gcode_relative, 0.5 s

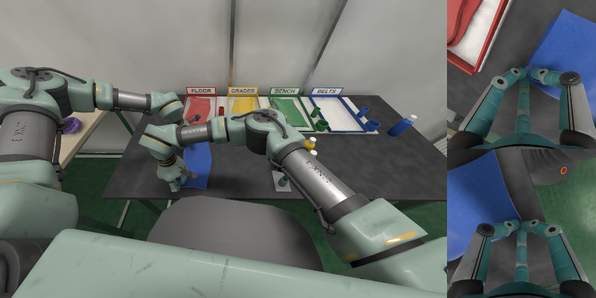R 320 220 843, -8 -2 -100, -68 73 4, 1, tips 0 -12 145, 6 3 142, -5 4 142. L 533 260 844, 19 4 -98, -29 -95 -10, 11, tips 0 26 143, 7 6 148, -2 5 146. Base. Head 8 52. Camera 101 13 1384, 61 8 -79, 14 -99 0

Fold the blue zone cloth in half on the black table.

T1 G91 G1 X-3.0 Y2.8 Z4.2 A0.0 B0.0 C0.0 S25.3
T1 M100 (thumb) 0.0 -22.1 8.2
T1 M100 (index) 25.7 15.0 12.6
T1 M100 (middle) -26.8 15.0 12.6
T2 G91 G1 X1.9 Y0.1 Z4.0 A0.0 B0.0 C0.0 S27.3
T2 M100 (thumb) 0.0 1.3 4.7
T2 M100 (index) 43.9 -26.5 19.7
T2 M100 (middle) -43.1 -25.5 18.9
